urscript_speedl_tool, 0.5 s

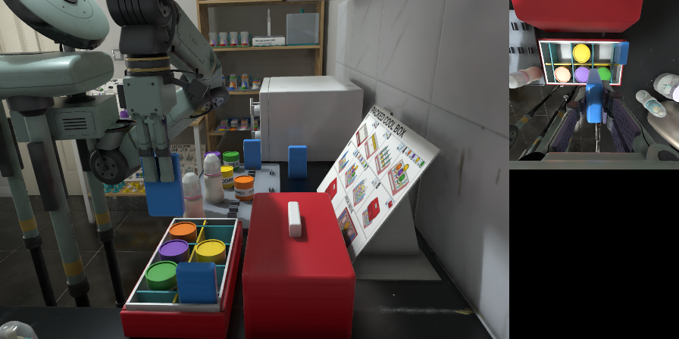R -158 195 541, -1 100 1, -5 1 -100, 20. Base. Camera 451, -1 35 94, 100 3 0

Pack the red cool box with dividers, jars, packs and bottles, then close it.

speedl(in_tool([-0.028, 0.146, 0.056, 0.00, 0.00, 0.00]), a=5)
rq_move(233)
set_base([0.000, 0.000, 0.000])
